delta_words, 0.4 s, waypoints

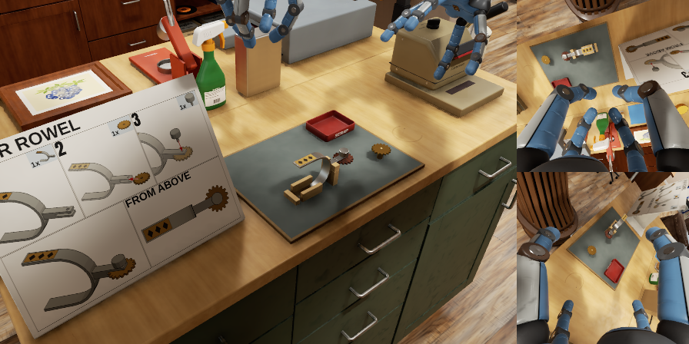R 370 442 990, -55 70 -45, -63 1 78, 195, tips 0 -110 179, 109 0 179, 0 109 179, -110 0 179. L 2 327 819, 0 100 3, -39 3 -92, 48, tips 0 38 179, 30 0 179, 0 -30 179, -30 0 179. Camera 1572, 0 62 78, 100 0 0

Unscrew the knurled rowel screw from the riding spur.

R left 1 down 1 near 1 ccw 1 tipleft 1i500500500m500500500r500500500 L right 70 down 20 cw 50 tipleft 1 close 16t500491500i496500499m500504499r504500499
